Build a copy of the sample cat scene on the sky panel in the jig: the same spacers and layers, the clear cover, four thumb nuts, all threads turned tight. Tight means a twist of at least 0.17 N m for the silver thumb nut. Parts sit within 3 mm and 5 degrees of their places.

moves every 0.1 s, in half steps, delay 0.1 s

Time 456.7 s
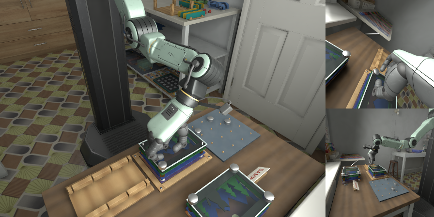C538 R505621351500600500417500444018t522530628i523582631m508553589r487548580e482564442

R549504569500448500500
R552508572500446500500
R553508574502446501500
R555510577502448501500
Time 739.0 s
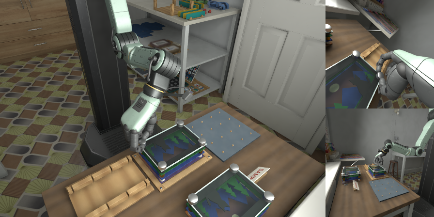C538 R484628367500600500428500430003t512540629i534571630m508554584r487550574e463585466

Rt511508496i494493496
Rt511508495i494493495
Rt509509496i495492495
Ri496492495
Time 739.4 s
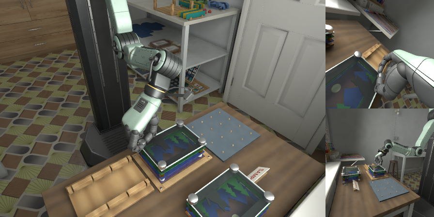C538 R485628366500600500429500430005t521539628i528573631m508554584r487550574e463585465

Rt506509496
Rt502505497i499496497
Rt499496500i499504500
Rt498491502i498509501
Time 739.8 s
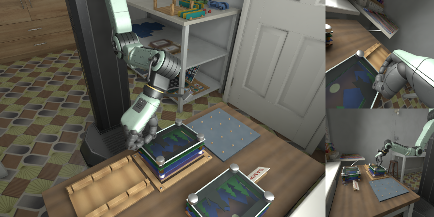C538 R484628366500600500428500430000t527543626i524570629m508554584r487550574e463585465

hold
Rt498495501i499505501
Ri500502500
Rt498499500i501501500
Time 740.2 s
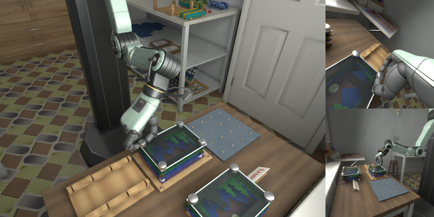C538 R484628367500600501428500430013t525534628i523579630m508554584r487550574e463585466

Rt500500501i500499500
Rt499499500i499500500m500499503r500499502
Rt498498501m500499505r500499505
Ri500501500m500499505r500499505
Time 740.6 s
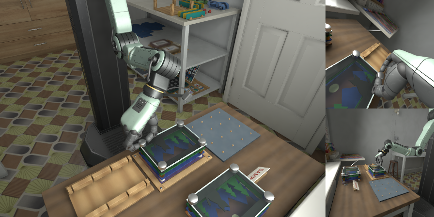C538 R484628367500600501428500430013t524534628i523580630m508553586r487549575e463585466

Rt499503500i501497500
Rt500505500i501495500
hold
Rt500499500i500499500
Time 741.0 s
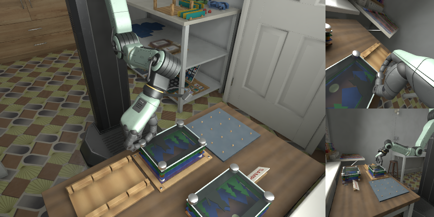C538 R484628367500600501428500430010t522536629i524577630m508553590r487549579e463585466

Rt500502498i500497498m500500499r500500499
Rt501507496i501492496m500499496r500500496
Rt501512495i502488495
Rm500500496r500500496
Rt501512496i502488495m500500496r500500497
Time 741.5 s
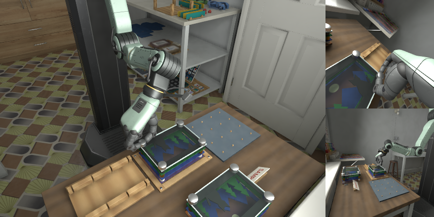C538 R484628367500600501428500430007t523537627i524575630m508552586r487549576e463585466

Rm500500496r500500497
Rm500500496r500501497
Rm500500496r500501497
hold
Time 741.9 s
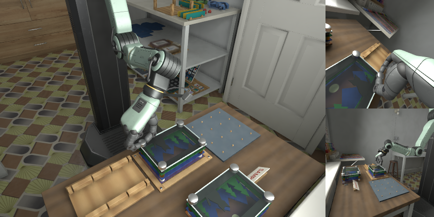C538 R484628367500600500428500430007t523537628i524575630m508552581r487550572e463585466

Rm500500496r500501497
R500500500500506500500
R500500500500518500500
R499500502500528500500m500502499r500501499
